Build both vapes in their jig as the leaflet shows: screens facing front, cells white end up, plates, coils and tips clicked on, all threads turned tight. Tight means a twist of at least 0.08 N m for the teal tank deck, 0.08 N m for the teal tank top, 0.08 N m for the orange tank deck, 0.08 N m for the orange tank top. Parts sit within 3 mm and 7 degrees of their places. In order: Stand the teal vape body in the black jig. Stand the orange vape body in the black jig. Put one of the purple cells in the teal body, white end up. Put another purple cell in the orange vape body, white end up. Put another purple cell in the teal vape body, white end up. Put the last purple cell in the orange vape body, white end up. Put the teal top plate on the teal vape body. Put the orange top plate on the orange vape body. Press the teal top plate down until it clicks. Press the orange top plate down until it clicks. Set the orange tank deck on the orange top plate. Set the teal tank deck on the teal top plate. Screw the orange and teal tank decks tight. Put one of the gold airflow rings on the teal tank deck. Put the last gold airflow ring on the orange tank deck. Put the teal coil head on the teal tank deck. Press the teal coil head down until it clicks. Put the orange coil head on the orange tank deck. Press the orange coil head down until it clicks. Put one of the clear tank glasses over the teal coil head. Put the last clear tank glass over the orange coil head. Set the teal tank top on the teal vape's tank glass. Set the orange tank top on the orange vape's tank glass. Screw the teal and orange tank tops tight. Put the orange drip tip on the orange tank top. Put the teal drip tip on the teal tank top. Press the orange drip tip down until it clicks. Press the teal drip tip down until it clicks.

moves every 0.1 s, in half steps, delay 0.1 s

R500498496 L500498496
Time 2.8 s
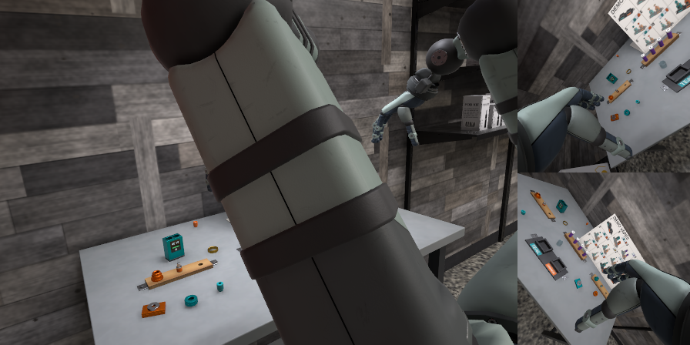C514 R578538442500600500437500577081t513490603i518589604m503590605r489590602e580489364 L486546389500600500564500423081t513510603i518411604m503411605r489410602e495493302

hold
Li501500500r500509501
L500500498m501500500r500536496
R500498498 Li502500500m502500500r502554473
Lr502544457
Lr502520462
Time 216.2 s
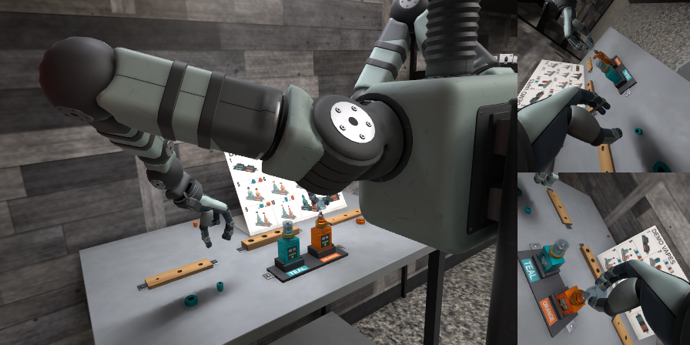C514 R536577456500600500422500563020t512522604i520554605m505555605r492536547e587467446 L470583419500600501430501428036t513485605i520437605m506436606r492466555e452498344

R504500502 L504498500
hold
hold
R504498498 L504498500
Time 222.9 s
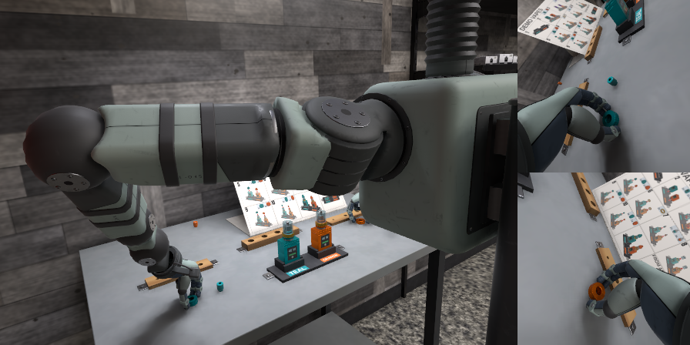C514 R577613505500600500412500548029t512518604i520559605m505559605r492534555e629505475 L453613409500600500476500403026t513480605i520441605m506443606r492466555e450516335

Rt500504500i500496500m500495500 Lt500500499i500505500m500501499
Rt500502500i500495500m500495500
Rt500501500i500499500m500499500 Lt500493498i499502499m499504498
Rt501506499i499499500m500499499 Lt501487498i499502499m499506499r500500498
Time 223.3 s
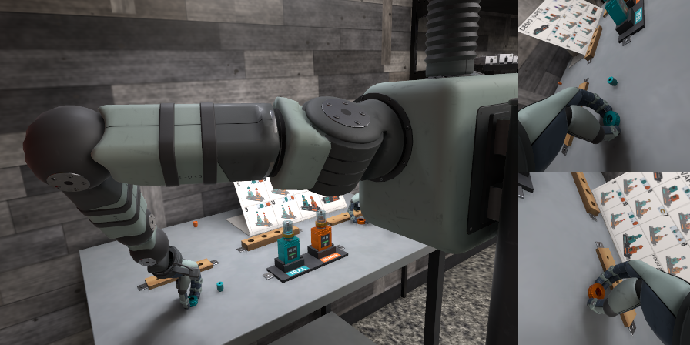C514 R577613505500600500412500548023t512519605i520555606m505555606r492534555e629505475 L453613409500600500476500403024t513481604i520445606m506444605r492466555e450516335

Rt501511498i499498499m500497498r500500498 Lt501488498m500506499
Rt501513497i499496499m500495498 Li500504499r500500497
Ri499495498r500500497 Lt500491498m500506498
R502486498i499494498m500493498 L500486498r500500498
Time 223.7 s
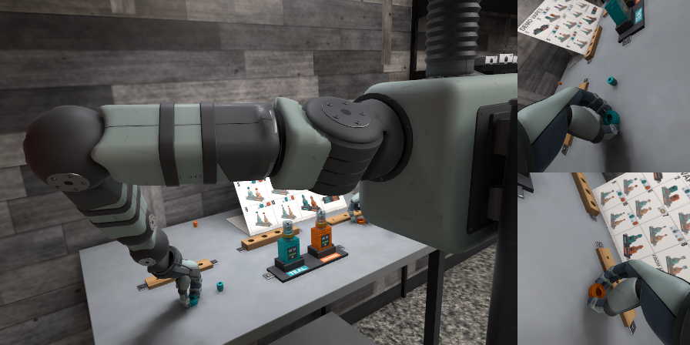C514 R577613505500600500412500548022t513522604i520556605m505556605r492534553e629505475 L453613409500600500476500403021t513478605i520444605m505445606r492466552e450516335

R502464496r500500498 L502464500r500500498
R501442484500486500500r500500498 L520444509500496500500
R502428462500464500500e523448475 L549436523500490500500r500500498
R503424446500446500500t500512497r500500498 L574434536500484502500
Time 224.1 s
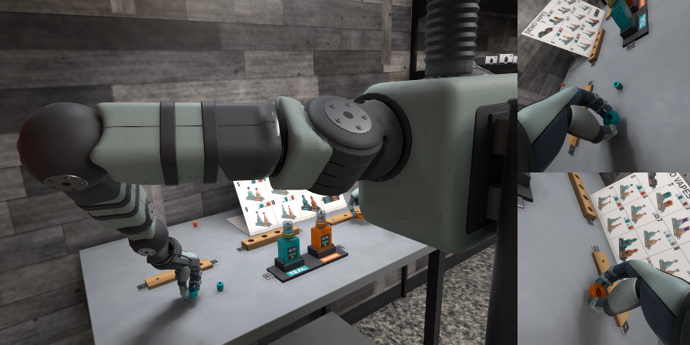C514 R577605503500600500409500542022t513521604i520555605m506556605r492534551e633497471 L456606411501600500479500402021t513478605i520444605m505445606r492466551e451514331

R505430438500438500500 L590436545500482502500
R503436436500434500500r500500498 L597440551500480500500t500489497i499505498m500507497r500499498
R501440436500436500500 L597444551498480500500t501488497i499506498
R501448446498446500500 L597442551500480500500m500508497
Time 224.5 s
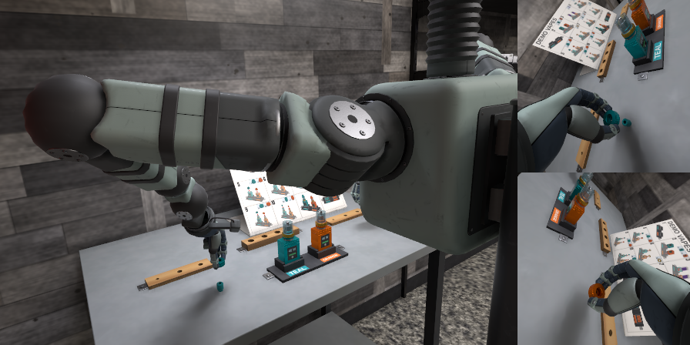C514 R577589489499600501400499493021t513521604i520555605m506556605r492534549e635486465 L477591422500600500494500400021t513478605i520444605m505445606r492465548e451502345

R502460458498460498500i500495499r500501499 L597442549500480500500t501487497i499505499m500507497r500499499
R503476474500476500500 L597442549500480498500e559412633
R503490488500490500500 L597442551500478498500r500499499e585410633
L595450549500478500500e605418624
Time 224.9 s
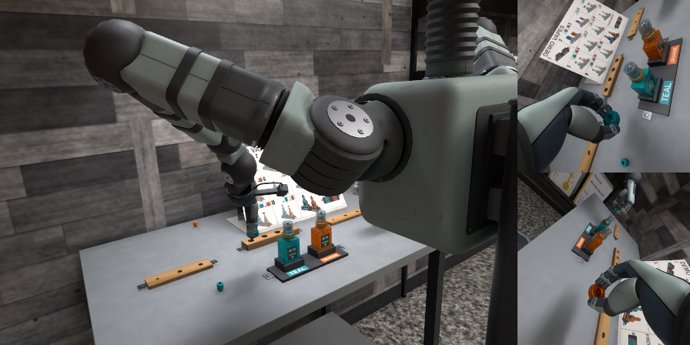C514 R578583483500600500404500473021t513521604i520555605m506556605r492535548e633481462 L494581432500600500506500400021t513478605i520444605m506446605r492465547e462483372

R502498498r500501499 L592464547500480500500
L572488536500484500500
L539516518502490500500
L512526505
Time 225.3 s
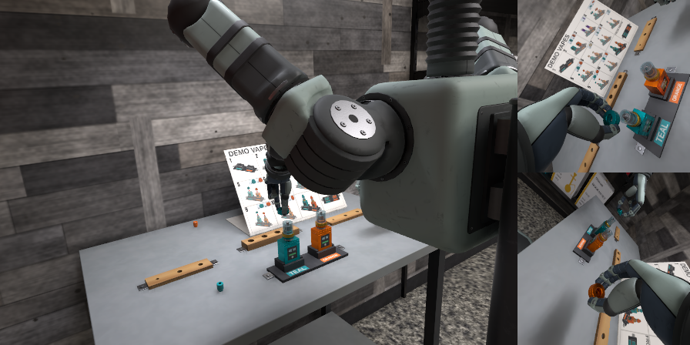C514 R578583483500600500404500473021t513521604i520555605m506556605r492536547e633481462 L512575441499600500518500402021t513478605i520444605m506446605r492464547e482475391

L498516498
L498504498
hold
hold
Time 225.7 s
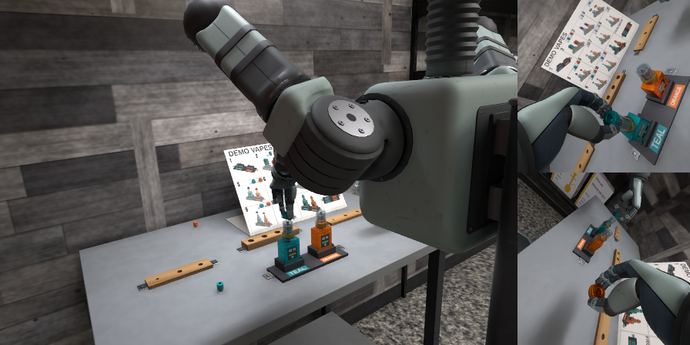C514 R577583483500600500404500473021t513521604i520555605m506556605r492536547e633481462 L512579442500600501519501402021t513478605i520444605m506446605r492464547e483476393

hold
hold
R496498496
R496498496
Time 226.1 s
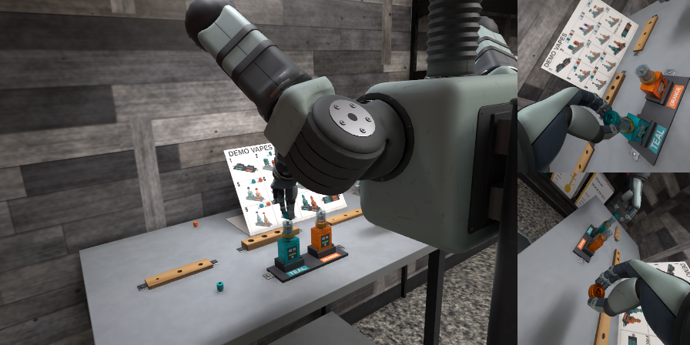C514 R578583483500600500404500473021t513521604i520555605m506556605r492536547e633481462 L512579442500600501519501402021t513478605i520444605m506446605r492464547e482476393

hold
hold
L496502498500500498500
L494506498502500498500
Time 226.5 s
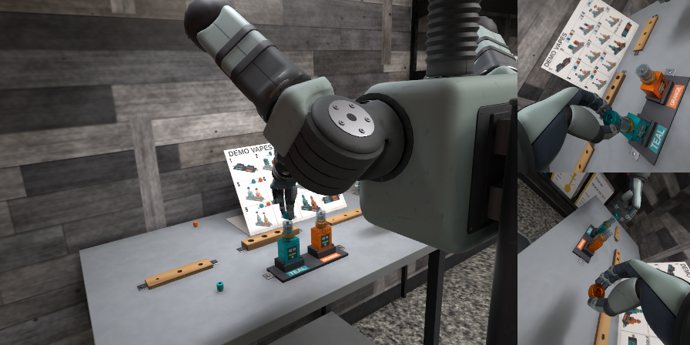C514 R578583483500600500404500473021t513521604i520555605m506556605r492536547e633481462 L512579442500600500519500402021t513478605i520444605m506446605r492464547e482476393

L494506498
L496504496
L500506498
L500510496
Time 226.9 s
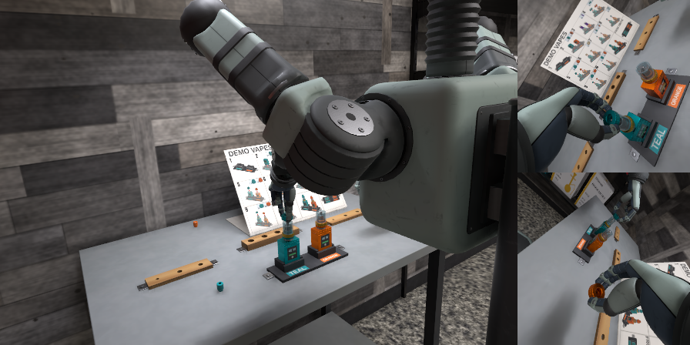C514 R578583483500600500404500473021t513521604i520555605m506556605r492536547e633481462 L511580442501600501519501402021t513478605i520444605m506446605r492464547e481478393

L500508496
hold
hold
L500502498500522498500
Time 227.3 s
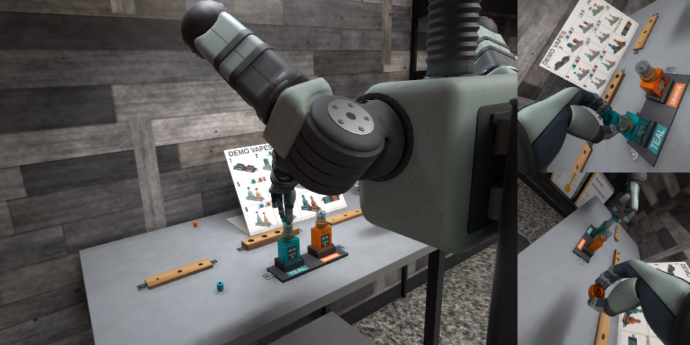C514 R578583483500600500404500473021t513521604i520555605m506556605r492536547e633481462 L511581442500600501519501402021t513478605i520444605m506446605r492464547e481479394

L500502498500546498500
L496502498500568498500e423532438
L496502498500580498500
L498500500502588498500
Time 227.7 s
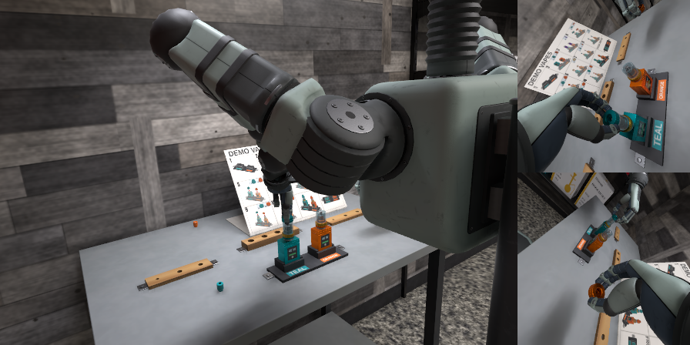C514 R577583483500600500404500473021t513521604i520555605m506556605r492536547e633480462 L511581442502600500477501403021t514478605i520444605m506446605r492464547e467484383

L500500500502592498500
L498500500502594500500
L498500500500596500500t499488497
L498500500500596500500
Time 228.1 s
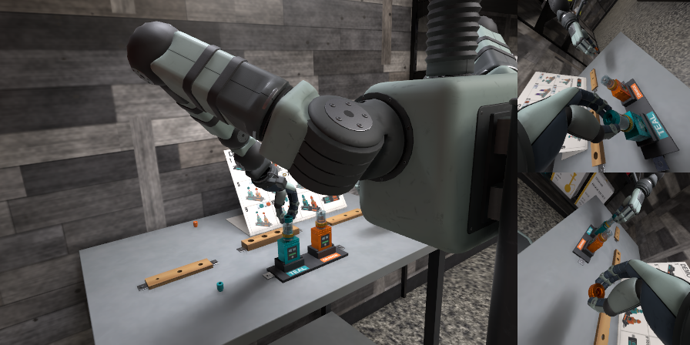C514 R578583483500600500404500473021t513521604i520555605m506556605r492536547e633481462 L511581442502600500421501439021t514478605i520444605m506446605r492464547e463488381

L500500500500594498500
L500500500500588498500
L500500500500578500500
L500500498500552500500
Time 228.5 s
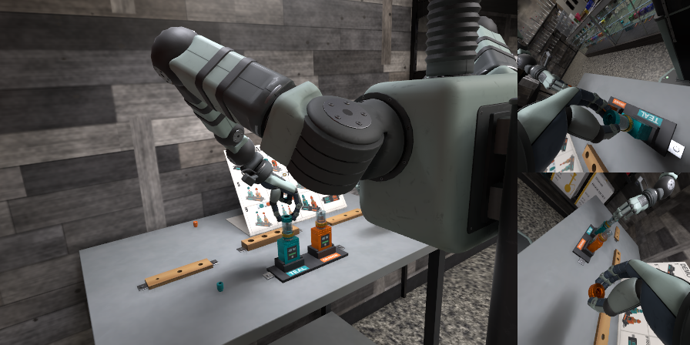C514 R578583483500600500404500473021t513521604i520555605m506556605r492536547e633480462 L511581443502600499400502497021t513478605i520444605m506446605r492464547e471488392

hold
L498500496500504500500
hold
hold
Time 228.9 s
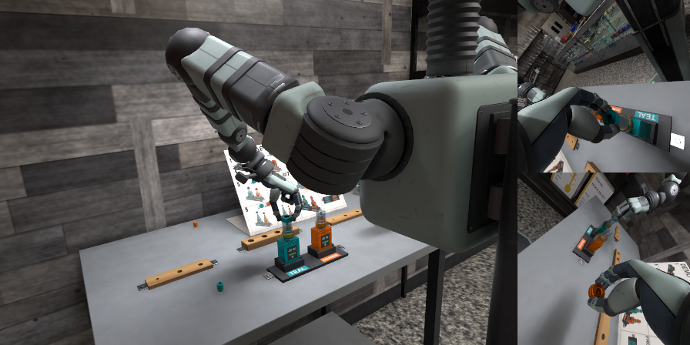C514 R578583483500600500404500473021t513521604i520555605m506556605r492536547e633480462 L511581443502600499400502507021t513478605i520444605m506446605r492464547e473488394

hold
R485496487 Lt499490498i499504499m500506498
R465492474500504500500 Lt499496499i500502499m500502499
R442486459500506500500 Lt500501500i500499500m500499500
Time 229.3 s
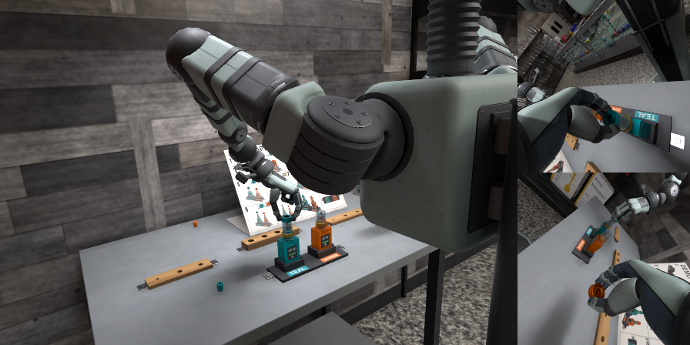C514 R575583481500600500403500474021t513521604i520555605m506556605r492536547e632480462 L511581443501600498400501507021t513479605i520444605m506446605r492464547e473488394

R425482450500508500500
R413480441500510500500 Lt500501500i500499500m500499500
R409480437500510500500e446486499 L498496496t500501500i500499500m500499500
R407480437500510502500 L500476496t500503500i500497500m500498500
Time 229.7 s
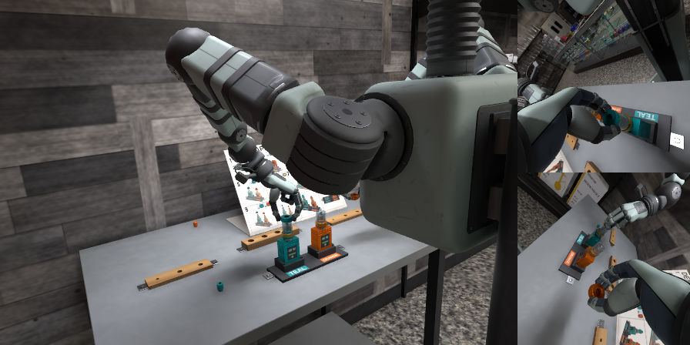C514 R557579470500600500402500481021t513521604i520555605m506556605r492536547e622476462 L511581443501600499400502507025t513480605i520442605m506443605r492464547e473488394

R409480437500510502500 L498452496500498500500t500506500i500493500m500492500r500501502
R415482439500510502500 L483426487500488500500t500506500i500493500m500491500r500501504
R423488446500508500500 L461418474500476500500i500496500m500494500r500500505e474464424
R448504461500506500500 L430454458500458502500r500501505e455482405
